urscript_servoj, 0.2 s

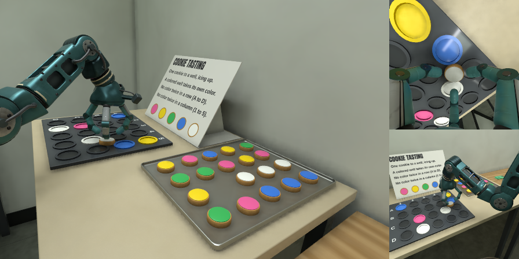R joints -25 7 117 -15 -93 -161, 410 125 41, -10 -4 -99, -100 -1 10, 52, tips 0 -34 139, 29 17 139, -30 17 139. Torso joints 710. Base. Camera 140 -502 296, 67 66 -33, 72 -70 5
servoj([-0.4406, 0.1166, 2.0480, -0.2645, -1.6152, -2.8112])
rq_move(166)
set_thumb([0.000, -0.034, 0.139])
set_index([0.029, 0.017, 0.139])
set_middle([-0.030, 0.017, 0.139])
set_torso([0.710])
set_base([0.000, 0.000, 0.0000])

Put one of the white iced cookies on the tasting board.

servoj([-0.4415, 0.1084, 2.0160, -0.2626, -1.5869, -2.8088])
rq_move(165)
set_thumb([0.000, -0.035, 0.139])
set_index([0.030, 0.017, 0.139])
set_base([0.000, 0.000, 0.0001])
